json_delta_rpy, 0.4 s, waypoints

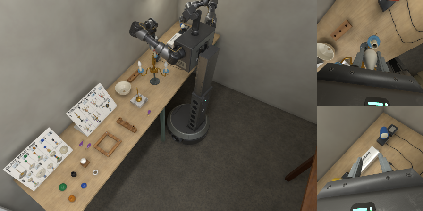R 539 -481 328, 57 -29 -77, -47 -88 -1, 46. L 467 95 345, 1 0 -100, -66 -75 0, 34. Base. Camera -785 1344 1752, 41 -43 -80, -75 -66 -4

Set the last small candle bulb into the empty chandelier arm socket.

{"right": {"position": {"x": 0.0, "y": -0.5, "z": -0.4}}, "left": {"position": {"x": -7.6, "y": -16.5, "z": 0.9}, "rotation": {"roll": 1.2, "pitch": 1.2, "yaw": 3.4}, "grip": 0.26}, "base": {"forward": 0.2, "left": 0.0, "turn_left": 0.0}}
